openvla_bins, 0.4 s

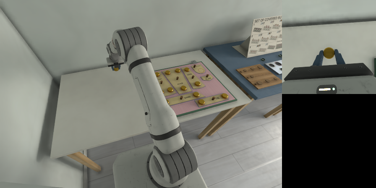R -190 -197 980, -11 33 94, 95 -24 20, 37. Base. Camera 718, 0 -62 -78

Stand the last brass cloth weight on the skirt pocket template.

205 124 131 128 133 134 77 128 128 128
